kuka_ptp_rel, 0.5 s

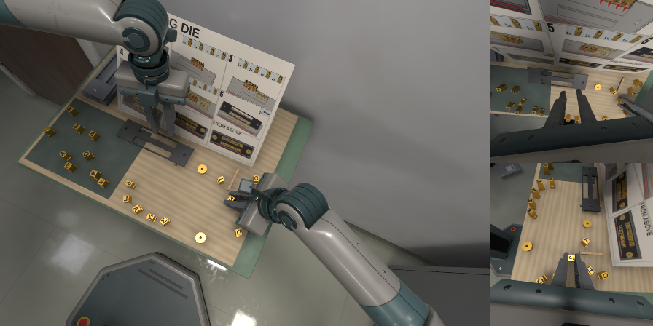R joints 72 49 -86 117 86 -60 -24, 525 -120 42, 1 48 -87, 100 -3 0, 15. L joints 94 28 -96 96 104 -86 86, 579 101 130, -19 -6 -98, 33 -94 0, 26. Torso joints 728. Base. Camera 381 -155 717, 35 7 -94, 46 -88 10

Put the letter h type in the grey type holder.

R: PTP_REL {A1 -0.05, A2 0.04, A3 0.03, A4 -0.06, A5 0.19, A6 0.01, A7 -0.19}
R: GRIP(25.0)
